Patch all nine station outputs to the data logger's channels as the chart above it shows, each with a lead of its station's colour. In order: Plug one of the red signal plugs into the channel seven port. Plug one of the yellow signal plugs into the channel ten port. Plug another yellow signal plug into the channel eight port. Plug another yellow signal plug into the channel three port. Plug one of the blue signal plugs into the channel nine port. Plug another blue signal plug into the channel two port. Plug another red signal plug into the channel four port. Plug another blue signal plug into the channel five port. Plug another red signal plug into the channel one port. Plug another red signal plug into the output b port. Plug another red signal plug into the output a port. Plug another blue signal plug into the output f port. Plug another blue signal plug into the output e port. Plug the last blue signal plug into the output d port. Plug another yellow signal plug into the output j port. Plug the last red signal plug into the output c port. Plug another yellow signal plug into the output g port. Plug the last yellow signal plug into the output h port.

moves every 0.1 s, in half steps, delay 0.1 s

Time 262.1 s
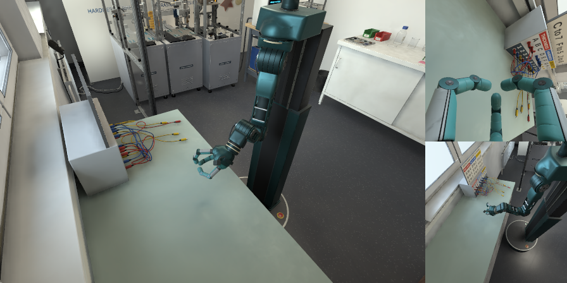C540 R488665409414550503477457587020t500482636i516509636m484509637e557666472

R500500500500498500500 B500500568
B500500572
B500500576
B500500577
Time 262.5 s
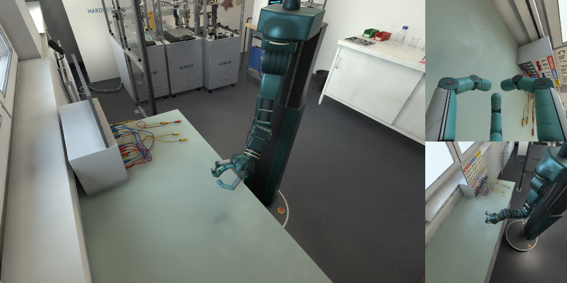C540 R507665393415550484459457580020t500482636i516509636m484509637e562666469

B500500580
B500500582
B500500583
B500500583
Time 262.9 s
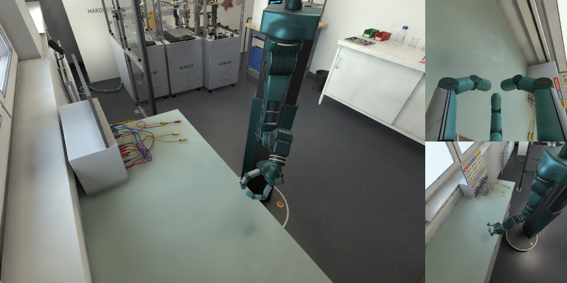C540 R533665379422550464441457568020t500482636i516509636m484509637e568666466

B500500583
B500500582
B500500581
B500500580
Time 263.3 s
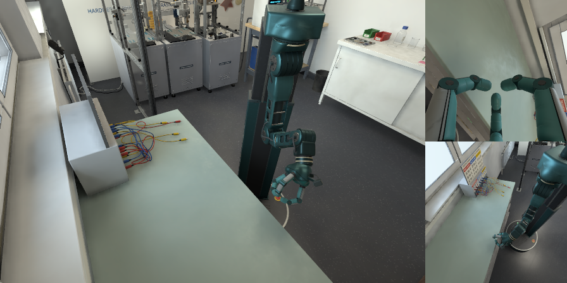C540 R562665372433550445426457551020t500482636i516509636m484509637e574666465

B500500577
B500500575
B500500571
B500500567
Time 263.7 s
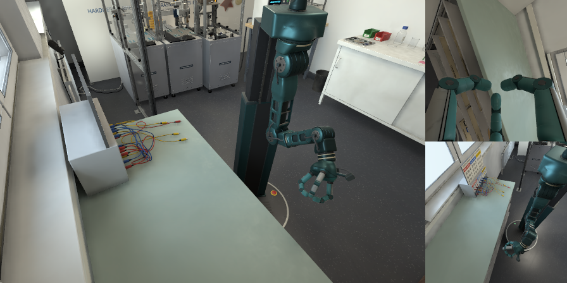C540 R591665373448550431416457532020t500482636i516509636m484509637e581666466

B500500562
B500500558
B500500553
B500500548
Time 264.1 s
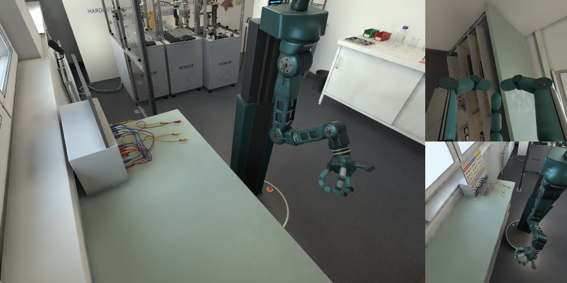C540 R614665378463550422411457515020t500482636i516509636m484509637e586666467

B500500542
B500500536
R498500499 B500500529
B500500522
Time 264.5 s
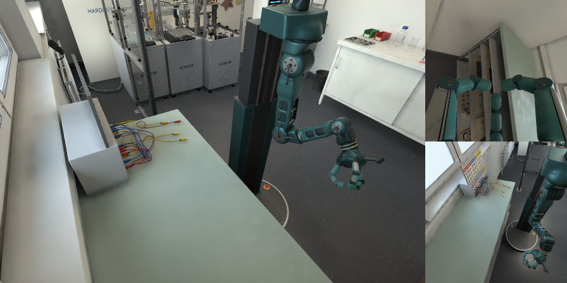C540 R629665384473550418410457503020t500482636i516509636m484509637e589666469

B500500516
R498500499500502500500 B500500510
B499500503
B493500500
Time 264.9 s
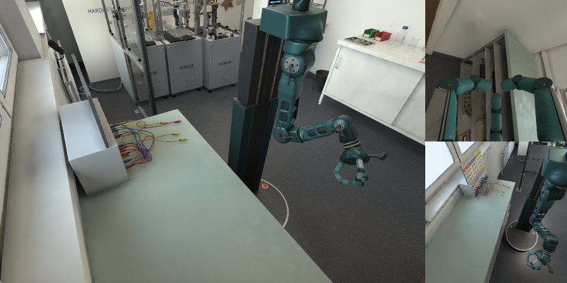C540 R634665387477550417410457498020t500482636i516509636m484509637e590666470

B482500499
B471500499
B461500499
B453500500
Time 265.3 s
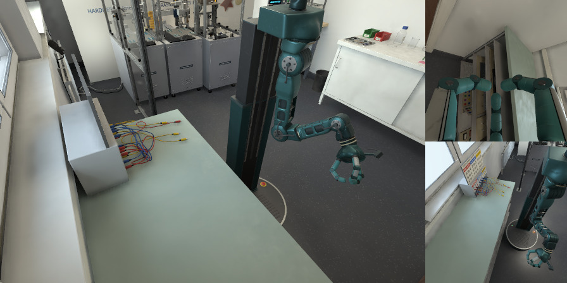C540 R631665392477551417410456499020t500482636i516509636m484509637e586666476

B446500500
B440500500
B436500500
B435500500
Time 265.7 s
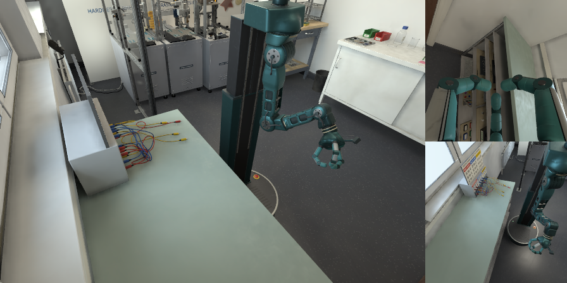C540 R619665413477550417410457499020t500482636i516509636m484509637e575666496

B435500500
B437500499
R501500498 B442500499
B448500500
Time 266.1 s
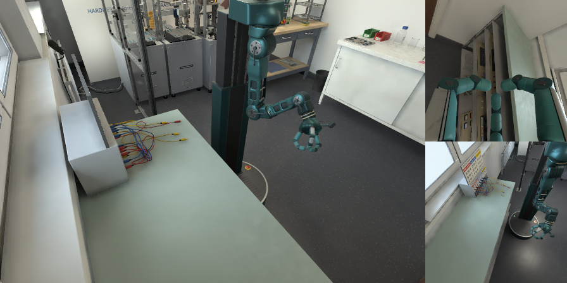C540 R605665439477550417410457499020t500482636i516509636m484509637e561666521

B455500500
B463500500
B474500500
B485500500
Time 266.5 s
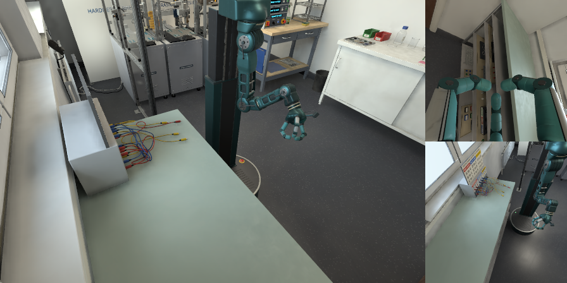C540 R594664457477550417410457499020t500482636i516509636m484509637e551666539

B494500499
B499500495
B501500489
B501500482
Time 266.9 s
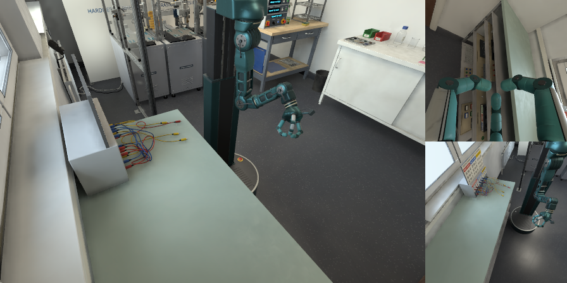C540 R592665459477550417410457499020t500482636i516509636m484509637e549666542

B500500475
B500500468
R498500499 B500500462
B500500456
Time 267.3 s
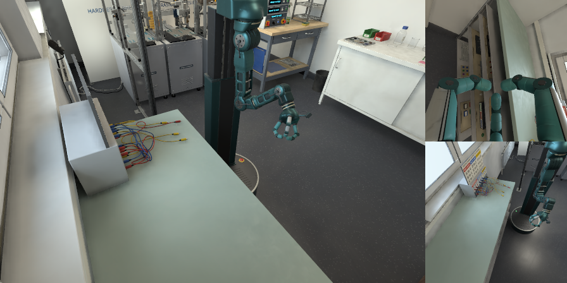C540 R584665455470550419410457506020t500482636i516509636m484509637e547666541

B500500451
B500500446
B500500440
B500500435
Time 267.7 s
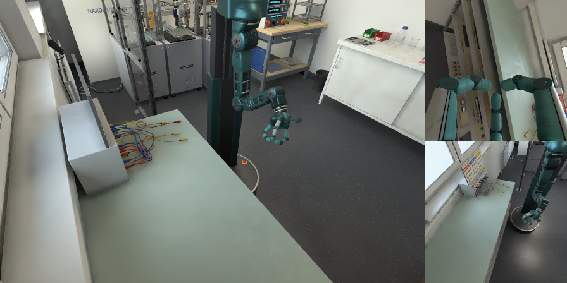C540 R568665449459550424412457519020t500482636i516509636m484509637e544666539

R498500500 B500500431
B500500428
B500500425
B500500422
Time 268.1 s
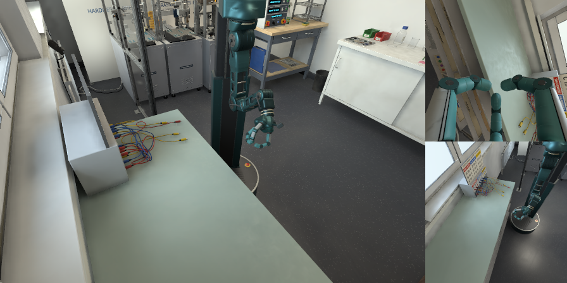C540 R543665444444550434418457537020t500482636i516509636m484509637e538666538

B500500420
B500500418
B500500417
B500500416
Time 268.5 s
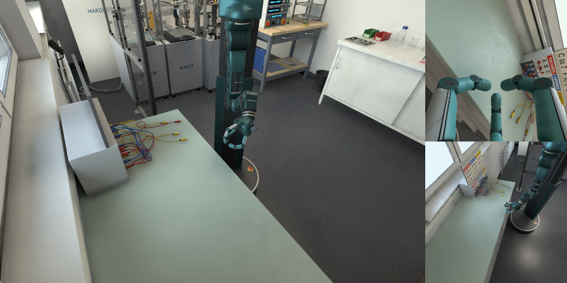C540 R513665446430550450429457556020t500482636i516509636m484509637e532666538

B500500417
B500500418
B500500418
B500500421
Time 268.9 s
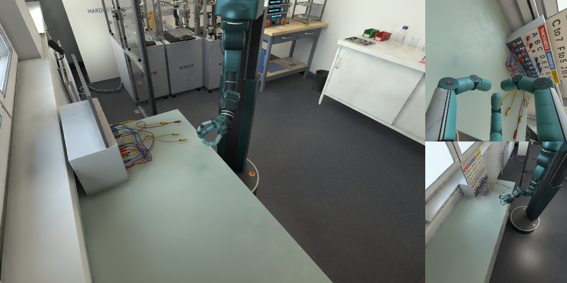C540 R484665455419550469446457572020t500482636i516509636m484509637e525666539

B500500423
B500500426
B500500429
B500500434
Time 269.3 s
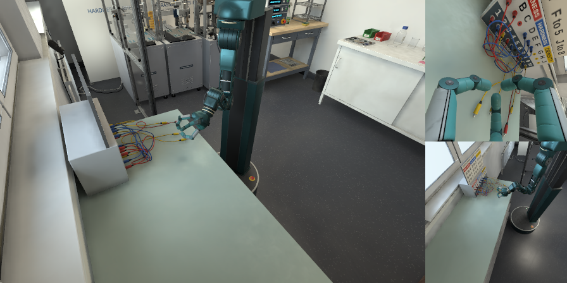C540 R459665470414550489464457583020t500482636i516509636m484509637e520666542

B500500438
B500500443
B500500448
B500500454
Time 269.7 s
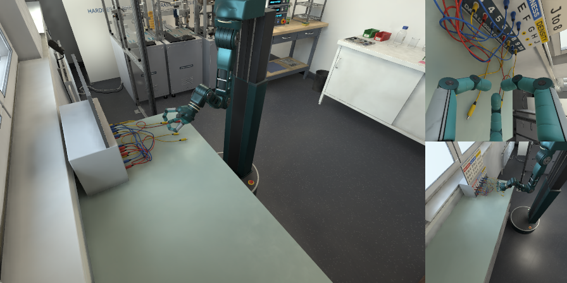C540 R443665486414550506481457588020t500482636i516509636m484509637e516666545

R501500498 B500500460
B500500466
B500500472
B500500479
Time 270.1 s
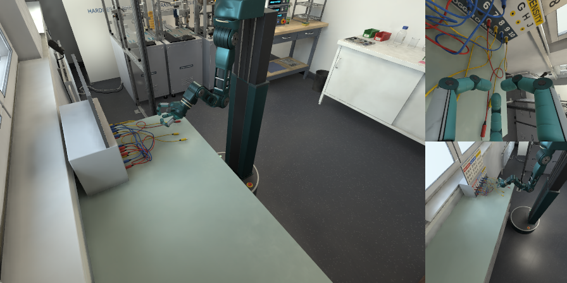C540 R434665498415550517492457590020t500482636i516509636m484509637e513666548

B500500486
R501500498 B500500493
hold
hold
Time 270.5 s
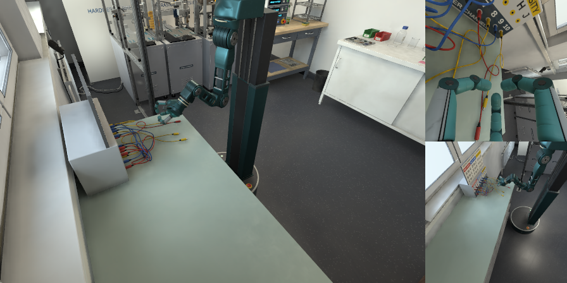C540 R431665503416550521497457590020t500482636i516509636m484509637e513666549

hold
R500496500
R500486500e500486500
R500470500e502468501
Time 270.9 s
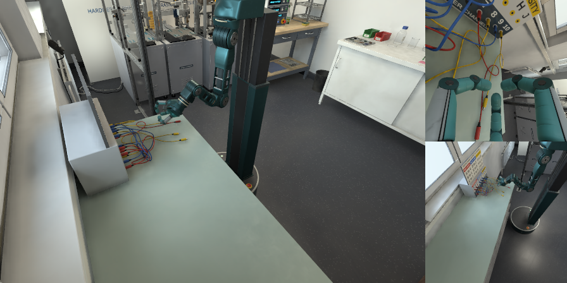C540 R431664503416550521497457590020t500482636i516509636m484509637e512666548

R500458500e500458500
R500450500e497458496
R500448500e496458495
R499454502e498458499
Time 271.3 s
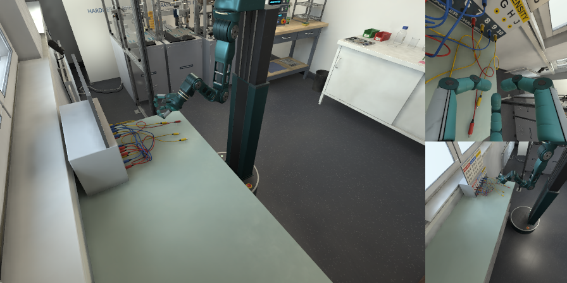C540 R431654503416550521497457590020t500482636i516509636m484509637e512658548

R499458502e500460500
R500462500e500460500
R500462500e502460501
R500460500e500460500
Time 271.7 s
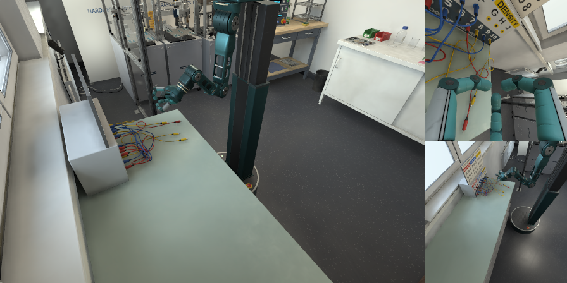C540 R431645503416550521497457590020t500482636i516509636m484509637e512649548

R500460500e500460500
R500470500e504460505
R500484500e507470508
hold
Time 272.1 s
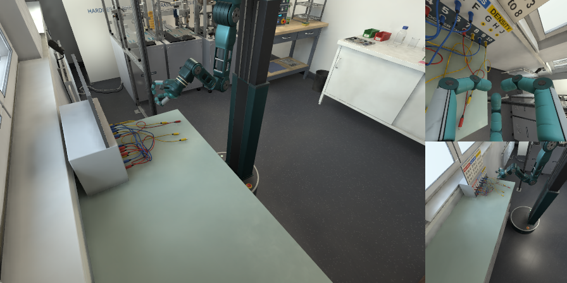C540 R431637503416550521497457590020t500482636i516509636m484509637e512640548

hold
hold
hold
R500500500502498501500
R494508503507484499500
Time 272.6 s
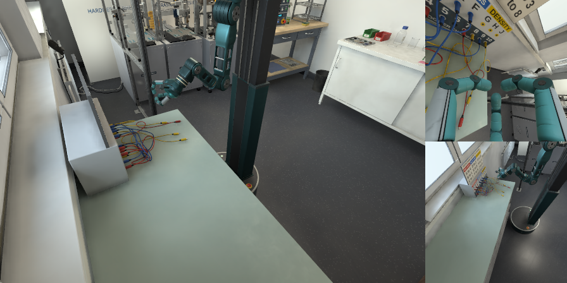C540 R431637503416550521497457590020t500482636i516509636m484509637e513638549

R488518505517468498500
R482526508524454497500
R479532509526444498500
R478534511527440501500
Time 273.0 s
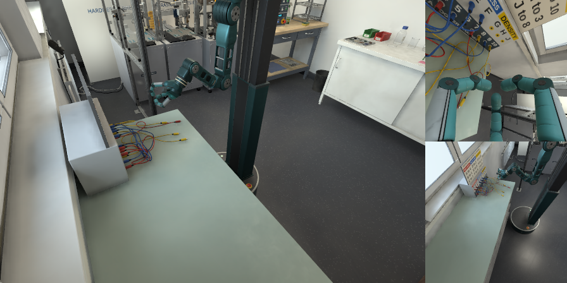C540 R428641503413549508477447581020t500482636i516509636m484509637e514638551

R478536511526438503500
R478538511525436505500
R481540510523438508500
R483542511520436509500
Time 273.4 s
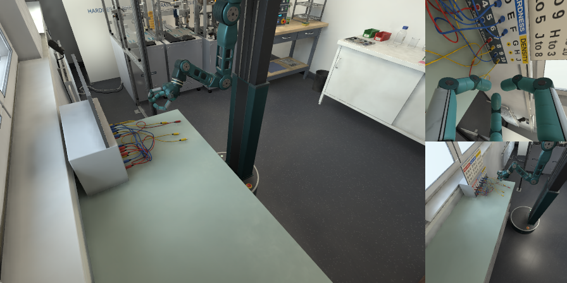C540 R424649505416549477446433551020t500482636i516509636m484509637e516638553

R482542513520436509500
R482544515520436509500
R482546515518434508500
R483546518518432508500
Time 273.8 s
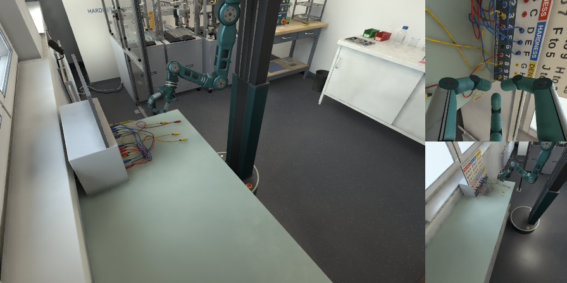C540 R420659507432550447436424511020t500482636i516509636m484509637e510638552

R484544521518430508500
R484542521519426506500
R485538523522424505500
R489532524523422504500
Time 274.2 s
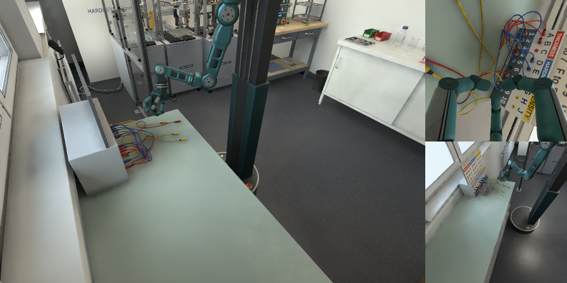C540 R417669511464555425447422468020t500482636i516509636m484509637e493635552

R491526525527420501500
R494520524529418498500
R499514522531420494500
R508512518534422489500
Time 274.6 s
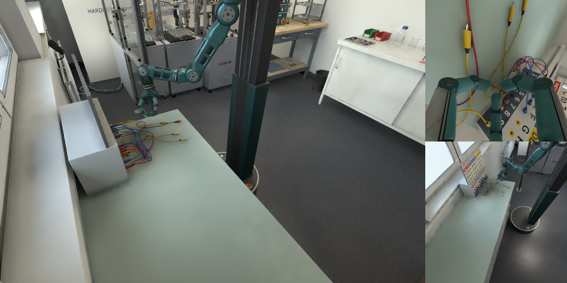C540 R417676517511569428480431431020t500482636i516509636m484509637e473626551

R515512515537422486500
R520518509539428487500
R525526505538436489500
R527532501534446492500
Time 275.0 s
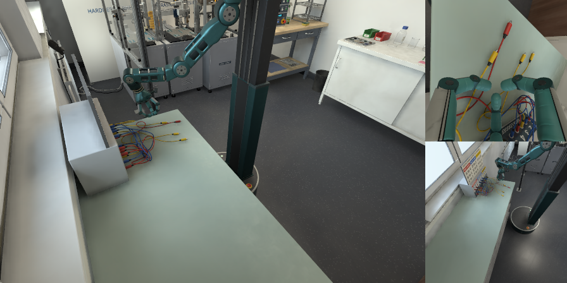C540 R420679521550580467520452415020t500482636i516509636m484509637e459614540

R525530500527458497500
R519524499519470499500
R512516500513482501500
R505508498506492501500
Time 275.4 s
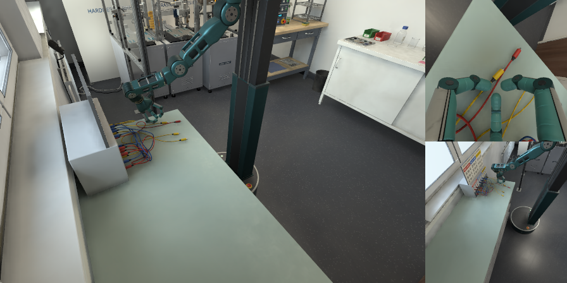C540 R426685523559581502547468418020t500482636i516509636m484509637e457610530

hold
hold
R500500500
hold
hold
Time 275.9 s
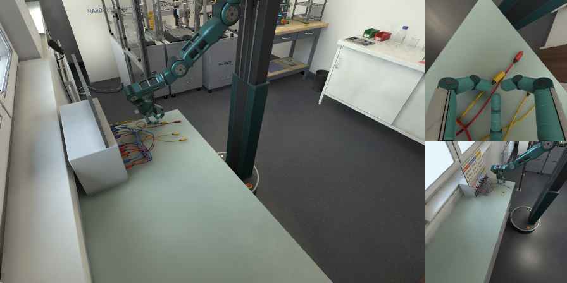C540 R427686523558581507550471419020t500482636i516509636m484509637e458610528

hold
hold
R502500501
hold
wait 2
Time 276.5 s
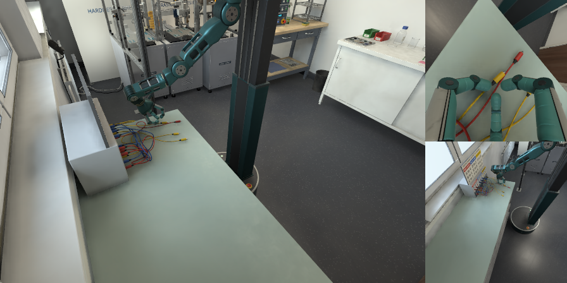C540 R427686523558581507550471419020t500482636i516509636m484509637e458610529

R513508498t500498500i502501500m498501500
R527516497500498500500
R531520497
R529520498500498500500
